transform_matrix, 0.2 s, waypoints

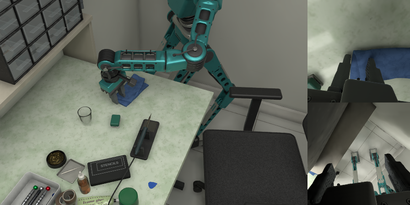R 519 3 1032, 0 0 -100, 0 -100 0, 94. L 472 342 782, -14 -8 -99, -85 -50 16, 31. Camera 666 1241 1710, -24 -64 -73, -93 36 -1
right matrix: 1.000 0.001 0.000 0.519 0.001 -1.000 0.001 0.003 0.000 -0.001 -1.000 1.032; gripper: 0.094
left matrix: 0.505 -0.852 -0.136 0.472 -0.863 -0.498 -0.085 0.342 0.005 0.160 -0.987 0.782; gripper: 0.031

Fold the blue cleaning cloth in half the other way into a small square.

left matrix: 0.506 -0.852 -0.135 0.472 -0.863 -0.499 -0.084 0.342 0.004 0.159 -0.987 0.772
